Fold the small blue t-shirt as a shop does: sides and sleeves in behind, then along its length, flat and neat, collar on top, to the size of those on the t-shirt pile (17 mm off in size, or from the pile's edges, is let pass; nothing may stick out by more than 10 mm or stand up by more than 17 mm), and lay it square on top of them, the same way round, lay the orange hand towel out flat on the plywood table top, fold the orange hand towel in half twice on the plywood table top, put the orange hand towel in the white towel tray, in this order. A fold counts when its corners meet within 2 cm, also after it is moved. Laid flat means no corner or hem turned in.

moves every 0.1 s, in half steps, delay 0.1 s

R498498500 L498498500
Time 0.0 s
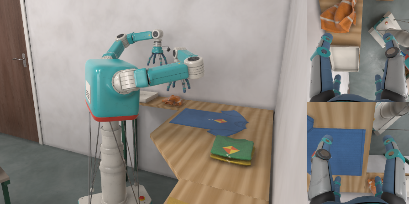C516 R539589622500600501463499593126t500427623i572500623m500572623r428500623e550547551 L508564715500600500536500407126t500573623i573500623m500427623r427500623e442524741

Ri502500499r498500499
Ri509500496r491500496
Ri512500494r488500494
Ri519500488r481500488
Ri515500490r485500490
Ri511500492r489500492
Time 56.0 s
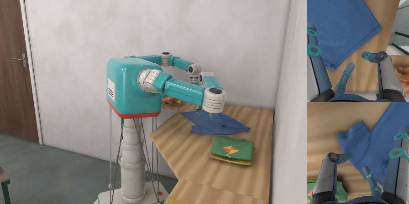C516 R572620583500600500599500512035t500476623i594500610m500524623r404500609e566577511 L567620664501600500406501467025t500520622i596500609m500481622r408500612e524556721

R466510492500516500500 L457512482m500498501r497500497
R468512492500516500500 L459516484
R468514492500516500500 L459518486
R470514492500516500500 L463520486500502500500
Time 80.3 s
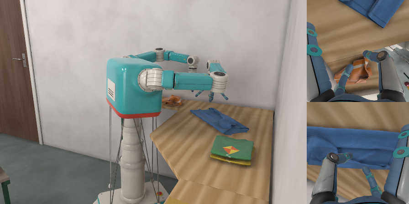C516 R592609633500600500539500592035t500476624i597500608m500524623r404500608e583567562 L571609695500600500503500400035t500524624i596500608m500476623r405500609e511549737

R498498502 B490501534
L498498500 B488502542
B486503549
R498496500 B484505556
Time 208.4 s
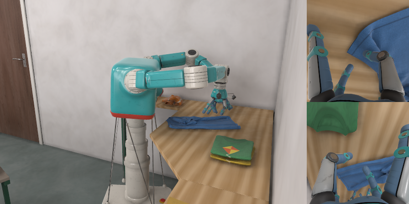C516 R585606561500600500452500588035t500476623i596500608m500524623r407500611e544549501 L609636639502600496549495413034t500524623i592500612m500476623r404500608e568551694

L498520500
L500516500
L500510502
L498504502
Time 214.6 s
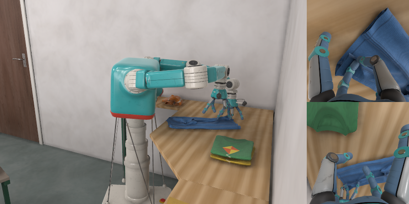C516 R585606561500600500452500588035t500476623i596500608m500524623r407500611e544549501 L619636613500599490499490401000t500506621i575500622m500495619r425500622e567566665

L498498500
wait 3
L498500500
L500504500t500480484r499500500
Lt500486490i505500498m500519486r494500497
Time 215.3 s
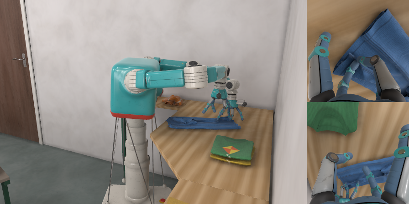C516 R585606561500600500452500588035t500476623i596500608m500524623r407500611e544549501 L620637613500599490499490401000t500506621i575500622m500495619r425500622e567567665

Lt500500498i514500492m500502498r486500492
Lt500510502i516500491m500489504r485500491
Lt500512502i514500491m500486504
Lt500511503i510500492m500486505r491500493
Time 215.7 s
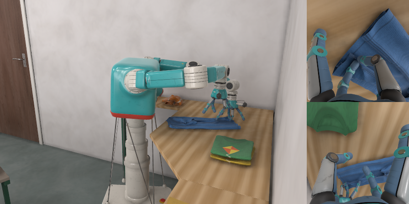C516 R585606561500600500452500588035t500476623i596500608m500524623r407500611e544549501 L620637613500599490499490401007t500511621i589500615m500491620r412500615e566567665

Lt500505501m500493502r493500494
Lt500501501m500498501r495500496
Lt500499500i502500498
Li502500498
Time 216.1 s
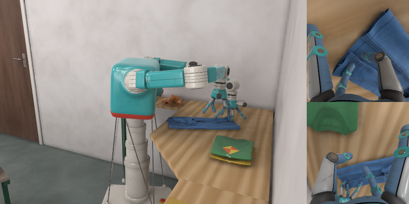C516 R585606561500600500452500588035t500476623i596500608m500524623r407500611e544549501 L620637613500599490499490401023t500518623i592500612m500482623r404500608e566567665

Li502500498
Li502500498
L498498500i502500498
L496498492i502500498
L497498484t500501500m500498500
L497496476
L495496476t500503500i504500497m500497500
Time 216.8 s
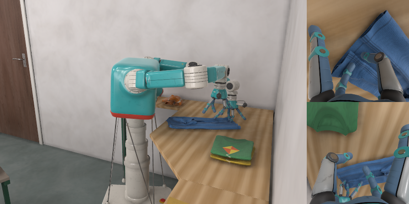C516 R585606561500600500452500588035t500476623i596500608m500524623r407500611e544549501 L620637610500599490499490401024t500518623i590500614m500481623r404500609e565568660

L495490482
L499480490t500503500m500497500
L498466494i503500497
L498454498i503500497
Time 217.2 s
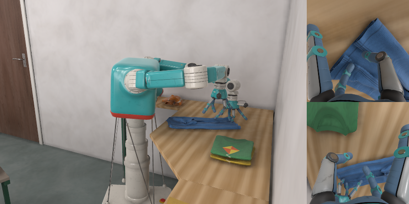C516 R585606561500600500452500588035t500476623i596500608m500524623r407500611e544549501 L619636607500599490499490401029t500521623i593500611m500479623r404500609e564568657

L498456504500502500500t500501500i503500497
L498466508500504500500m500499500
L499470512500508498500
L499472518502514498500t500501500
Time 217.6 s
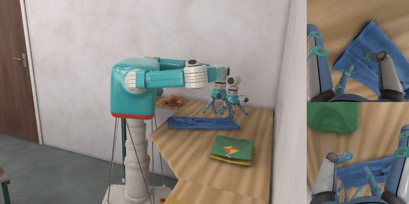C516 R585606561500600500452500588035t500476623i596500608m500524623r407500611e544549501 L619627608500599490497490401032t500523623i593500611m500477623r404500609e566562661

L499474526504518500500
L498474534504522500500
L498476540506526498500
L499478546506530498500m500499500
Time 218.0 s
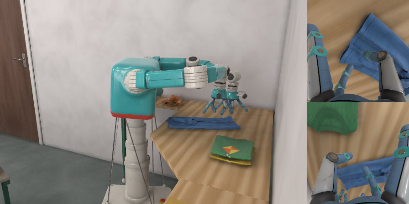C516 R585606561500600500452500588035t500476623i596500608m500524623r407500611e544549501 L619622613499600492485492401033t500523623i593500611m500477623r404500609e567558666

L499482550506532498500
L499484554508534498500
L497490546506530498500
Re500500500 L498492534504522498500e501484524
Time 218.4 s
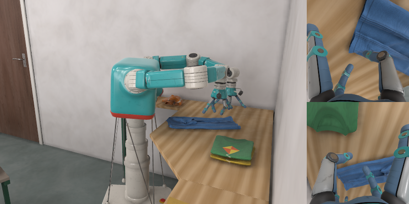C516 R585606561500600500452500588035t500476623i596500608m500524623r407500611e544549501 L619619625500600498459498409034t500524623i593500611m500476623r404500609e569553677

L499496518502512500500
L498496506502504500500
hold
hold
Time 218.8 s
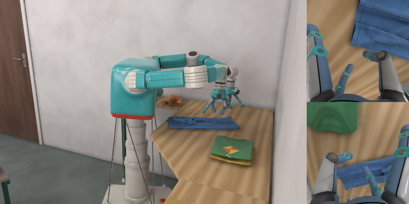C516 R585606561500600500452500588035t500476623i596500608m500524623r407500611e544549501 L619619628500600500452500412034t500524623i593500611m500476624r404500609e569552679

Rr497500497
Rt500503502i495500505m500499502r506500505
Rt500522500i467500520m500499505r528500516
Rt500538493i441500523m500495506r551500520
Rt500542486i432500517m500497505r562500515
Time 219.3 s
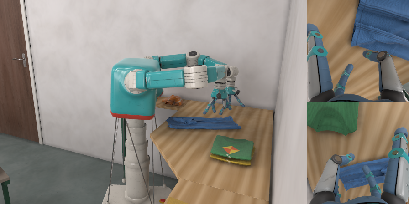C516 R585606561500600500452500588017t500494624i572500625m500524628r429500625e544549501 L619619628500600500452500412034t500524623i593500611m500476624r404500609e569552679

Ri451500507m500494502r546500507
Ri473500500
Rt500502499i488500499m500496500r513500499
Ri471500490m500474490r529500490
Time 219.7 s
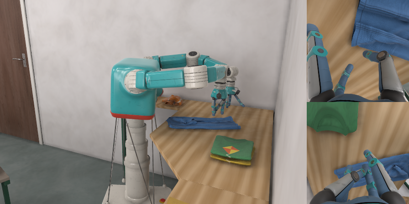C516 R585606561500600500452500588000t500518615i524500632m500523631r475500632e544549501 L619619628500600500452500412034t500524623i593500611m500476624r404500609e569552679

Rt500493501i442500444m500443443r559500446
Rt500485502i461500400m500459398r542500400
Rt500483497i496500395m500484390r500500391
Ri500500397m500488391
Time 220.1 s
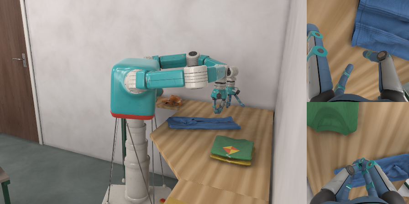C516 R585606561500600500452500588000t500510615i502500621m500513627r497500623e544549501 L619619628500600500452500412034t500524623i593500611m500476624r404500609e569552679

Rt500489501i500500398m500492393r498500394
Rt500494502i501500401m500496396r497500396
Rt500493504i501500403m500497398r496500398
R496498504i502500405m500498402r495500401
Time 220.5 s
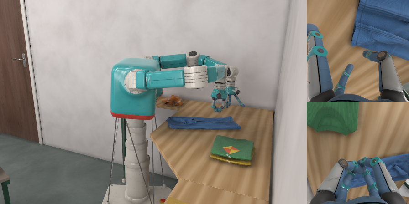C516 R585606561500600500452500588000t500506603i503500613m500506615r497500614e544549501 L619619628500600500452500412034t500524623i593500611m500476624r404500609e569552679

R489504521500504500500t500492509i503500407m500499406r494500405
R479514545500510498500t500491512i504500410m500500409
R466524568500514498500i504500411m500500411r493500409
R457532586500518500500t500491514i505500412m500501411r491500409
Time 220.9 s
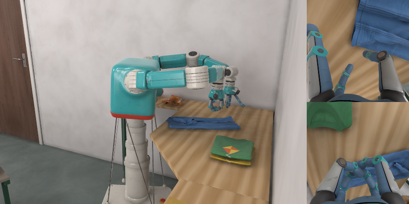C516 R583608567500600500457500590000t500506596i504500607m500507608r496500607e546550503 L619619628500600500452500412034t500524623i593500611m500476624r404500609e569552679

R457534588500520500500m500501412
R457534584500518500500i506500413r490500410
R460532574500518500500m500502413
R460534568500518500500
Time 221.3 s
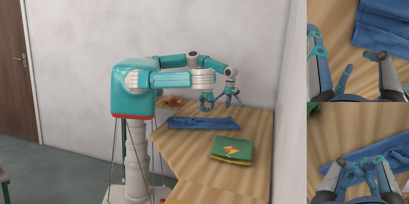C516 R573616585500600500469500595000t500505595i504500605m500507606r496500606e553554515 L619619628500600500452500412034t500524623i593500611m500476624r404500609e569552679

R462534562500516500500
R465532556500516498500t500491516m500504412e517514549
R467532550500516498500m500505413
R469532544500514500500
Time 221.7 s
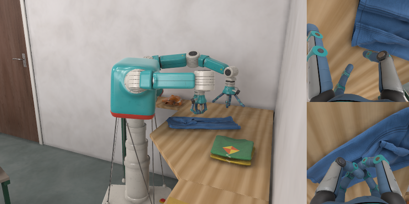C516 R566624598500600500482501598000t500506594i504500605m500507606r496500605e558558526 L620618628500600500452500412034t500524623i593500611m500476624r404500609e569551679

R476528533500510500500t500491516m500505413
R483518521502506500500t500492515
R489506509502504500500t500492516
R496500504t500492515
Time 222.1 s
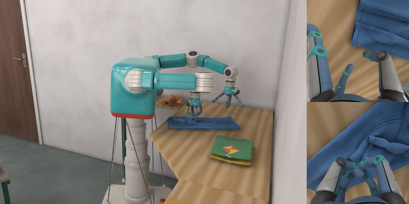C516 R561630605500600500488500599000t500505594i504500605m500507606r496500605e560562533 L619619628500600500452500412034t500524623i593500611m500476624r404500609e569551679

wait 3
Rt500492515m500505413
hold
R498496498r494500412
Rr492500413
Rt500492515
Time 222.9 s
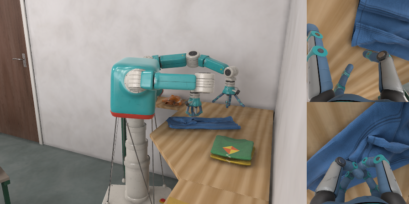C516 R561630605500600500489500599000t500504593i504500604m500507605r496500604e560562534 L619619628500600500452500412034t500524623i593500611m500476624r404500609e569551679

hold
Rt500492516m500502414
R500502500m500503415
R500508500m500504414r491500413
R498518502t500491516m500501414
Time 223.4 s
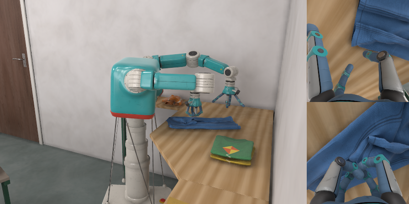C516 R561630605500600500489500599000t500505592i504500603m500508604r496500604e560562533 L619619628500600500452500412034t500524623i593500611m500476624r404500609e569551679

R498526500m500503415r495500413
R498532500m500505414r493500414
R498534500t500492516m500503415r491500413
R498530500t500493517i504500416m500503414r494500414
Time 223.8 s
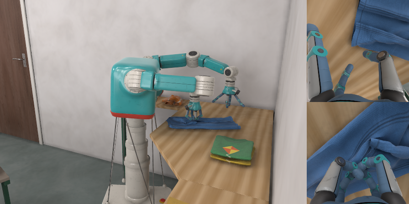C516 R561637605500600500489500599000t500504592i504500603m500508604r496500603e560566534 L619619628500600500452500412034t500524623i593500611m500476624r404500609e569551679

R498520500i503500416m500500415r494500413
R498512500i502500416m500501414r499500413
Rt500493518i501500416m500498415r497500414
Rt500494518i500500416m500500413r496500413
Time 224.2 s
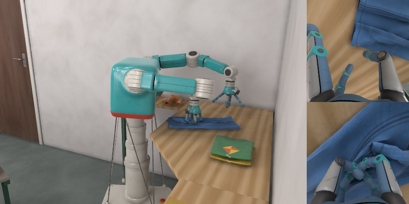C516 R561641605500600500489500599000t500504592i504500603m500508604r496500603e559569535 L619619628500600500452500412034t500524623i593500611m500476624r404500609e569551679

Rm500497414r499500414
Rt500493518i499500416m500498413r498500413
Rm500494413r497500413
Rt500493519m500496414r500500414
R498492500m500498413r498500413
R498482500i498500416m500496414r501500414
R498470500m500498413r500500414
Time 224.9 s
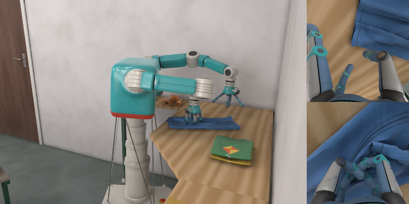C516 R561640605500600500489500599000t500506593i504500603m500508604r496500603e560569534 L619619628500600500452500412034t500524623i593500611m500476624r404500609e569551679

R500458500t500492519m500495414r499500413
R492452504m500497413
R479450511m500495414
R469456512t500493519m500497413r498500413e503470514
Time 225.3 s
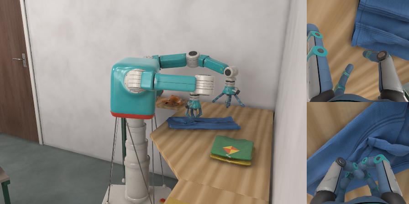C516 R560632605500600500489500599000t500505592i504500603m500508604r496500603e560565534 L619619628500600500452500412034t500524623i593500611m500476624r404500609e569551679

R469464514m500495414
R475478511t500493518i499500416m500497413 L498496500
R488488505m500494413
Rm500497414
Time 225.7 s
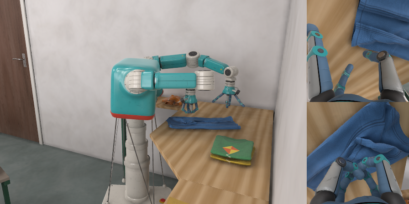C516 R555626608500600500489500599000t500506592i504500603m500508604r496500603e560560536 L619618628500600500452500412034t500524623i593500611m500476624r404500609e569552679

Ri500500416m500499413r501500413
Rm500497414r499500414
R492502498t500492518m500499413r497500413
R481510489i501500417m500498414r499500414
R471518482m500500413r498500414
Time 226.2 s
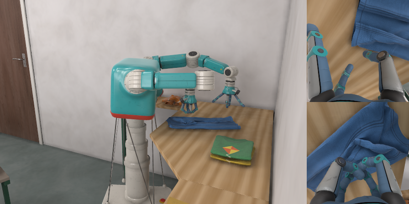C516 R554627607500600500489500599000t500506593i504500603m500508604r496500603e560560536 L619618628500600500452500412034t500524623i593500611m500476624r404500609e569552679

R463526478m500498414r496500413
R469530482i502500417m500500413r498500414
R484530491t500493518m500498414r497500412
R494528498t500493517m500500413r496500413
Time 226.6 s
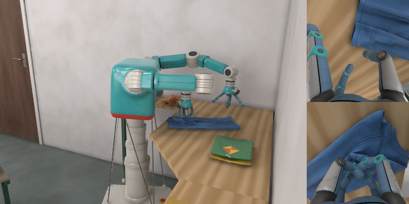C516 R548634603500600500489500599000t500505592i504500603m500508604r496500603e560564533 L619618628500600500452500412034t500524623i593500611m500476624r404500609e569552679

R498528500m500497414r497500414
R498526500m500500415r496500412
R498524500t500493518m500501413r496500413
R498520500i501500416m500498414r498500414
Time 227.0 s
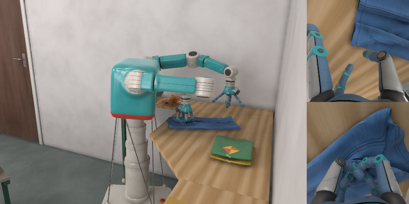C516 R547639603500600500489500599000t500505592i504500603m500508604r496500603e560567534 L619618628500600500452500412034t500524623i593500611m500476624r404500609e569552679

R500514500i500500416m500499413r497500413
R500508500t500492519m500497414r500500414
Rt500492519i499500416m500499413
R498500500m500503411r494500411
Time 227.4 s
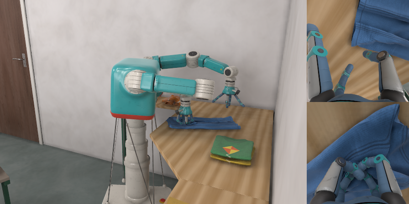C516 R548642603500600500489500599000t500507593i504500603m500508604r496500603e560570534 L619618628500600500452500412034t500524623i593500611m500476624r404500609e569552679

Rt500492519m500512408r489500410
Rm500512410r482500410
Rt500491520i505500413m500515412r484500410
Rt500490521i512500412m500513411r482500413
R498500500t500489521i515500413m500513413r481500413
R498504500i516500415m500515413r483500413
R498506500m500513413r481500413
Rt500490519m500515413
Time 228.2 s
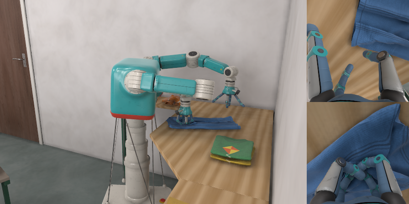C516 R548643603500600500489500599000t500508594i504500603m500508604r496500603e559571534 L619618628500600500452500412034t500524623i593500611m500476624r404500609e569552679

R498490500m500513413r483500413
R498466500m500515413r481500414
R498456502t500489519i512500414m500513413r483500414
R498460502i503500415m500503412r493500412
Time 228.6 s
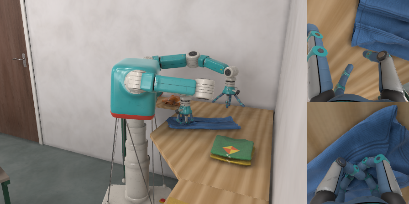C516 R548640603500600500489500599000t500509594i505500603m500508604r496500603e560569534 L619619628500600500452500412034t500524623i593500611m500476624r404500609e569552679

R491474512i500500415m500497414r499500414
R476488533i500500416m500493413r498500413
R463496550i499500416m500496413r501500414
R461496554i500500416m500495414r498500413
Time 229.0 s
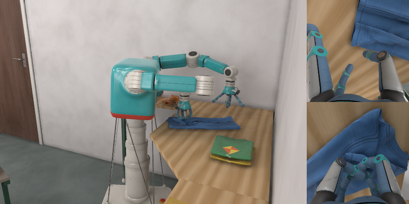C516 R545635606500600500489500599000t500509593i505500603m500508604r496500603e560566537 L619619628500600500452500412034t500524623i593500611m500476624r404500609e569552679

R470502542m500497413r500500414
R485514521m500496414r502500413
R496528504i501500416m500498414r499500413
R498542500m500496415r500500414
